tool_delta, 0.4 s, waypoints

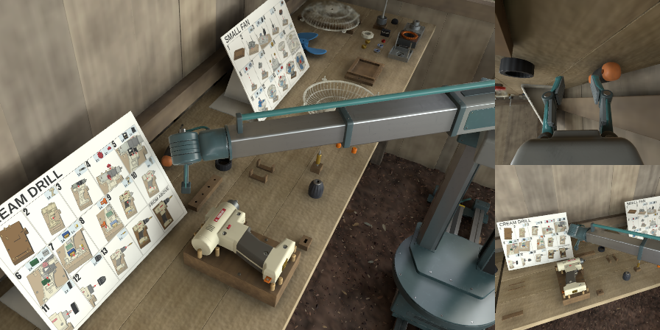R -125 878 998, -7 71 70, -100 0 -9, 46. Base. Camera 920, 3 67 74, 100 -5 0

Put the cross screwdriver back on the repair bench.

R469535489504534516498 B500500500
